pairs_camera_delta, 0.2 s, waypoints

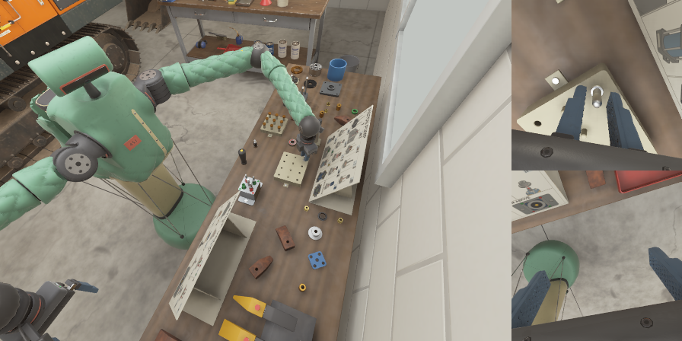R -447 353 562, 8 55 83, -42 77 -47, 110. L 244 -70 1139, 9 55 83, 40 74 -54, 24. Base. Camera 984, -8 -55 -83

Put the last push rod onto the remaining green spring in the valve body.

R: position x=+0 y=+0 z=+0 rotation rx=-0.1 ry=+0.0 rz=+0.0 | L: position x=+0 y=-1 z=-2 rotation rx=+0.5 ry=+0.0 rz=+0.4 grip=-24 | base forward=+0 left=+0 turn_left=+0.0
